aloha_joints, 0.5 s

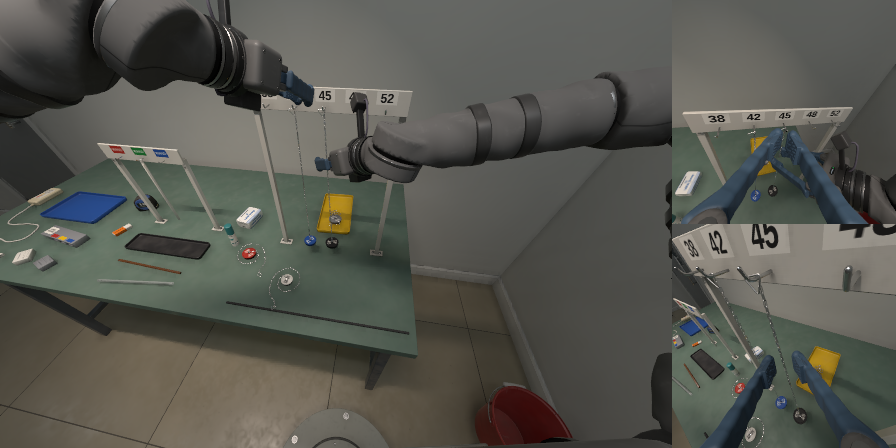R joints 119 33 -112 121 -153 57 72, 605 -2 361, 78 42 -48, 47 -88 0, 26. L joints 114 44 -79 123 -137 76 41, 554 41 522, 79 -45 -41, -50 -87 0, 6. Camera 102 -3 631, 72 -3 -69, -4 -100 0
[1.991, 0.760, -1.384, 2.148, -2.386, 1.331, 0.712, 0.05, 2.081, 0.580, -1.957, 2.106, -2.664, 1.001, 1.258, 0.21]

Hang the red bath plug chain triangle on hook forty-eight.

[1.993, 0.797, -1.377, 2.203, -2.387, 1.344, 0.726, 0.27, 2.089, 0.599, -1.957, 2.142, -2.673, 1.018, 1.262, 0.21]
